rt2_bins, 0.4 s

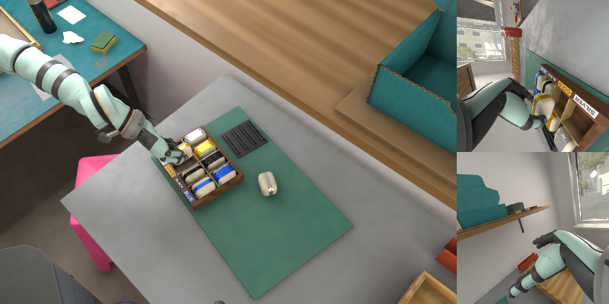R 452 -253 400, 69 56 -45, 67 -73 12, 81, tips 13 -10 103, 18 89 104, 3 90 105. L 493 216 86, 64 10 -76, -16 99 0, 17, tips 13 -18 104, 13 -60 105, 5 -36 57. Base. Camera 406 -331 863, 20 52 -83, 90 -43 -6

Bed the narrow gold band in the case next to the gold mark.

0 128 128 128 128 128 128 0 128 128 128 128 128 128 128 128 128 128 127 126 128 128 128 246 128 128 128 128 128 128 128 128 128 128 128 128
